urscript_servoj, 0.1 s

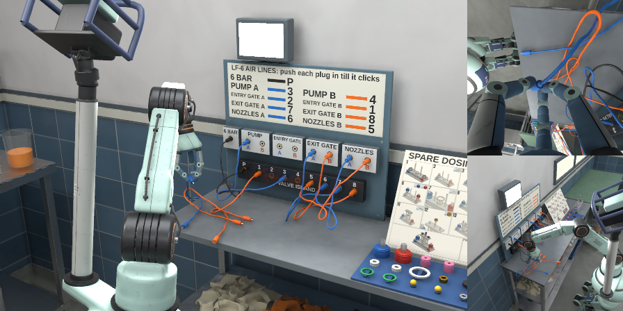R joints -44 35 67 -15 86 63, 408 344 1011, -7 -28 -96, 97 -26 1, 7, tips 0 -25 145, 2 -1 143, -7 -1 147. Torso joints 230. Base. Camera -728 -995 1677, 67 67 -32, 70 -71 -3
servoj([-0.7747, 0.6080, 1.1613, -0.2703, 1.5059, 1.0967])
rq_move(242)
set_thumb([0.000, -0.025, 0.145])
set_index([0.002, -0.001, 0.143])
set_middle([-0.007, -0.001, 0.147])
set_torso([0.230])
set_base([0.000, 0.000, 0.0000])

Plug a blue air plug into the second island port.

servoj([-0.7702, 0.5555, 1.2163, -0.3614, 1.4642, 0.7922])
rq_move(196)
set_thumb([0.000, 0.005, 0.128])
set_index([-0.031, -0.017, 0.109])
set_middle([0.032, -0.019, 0.107])
set_base([0.000, 0.000, -0.0007])
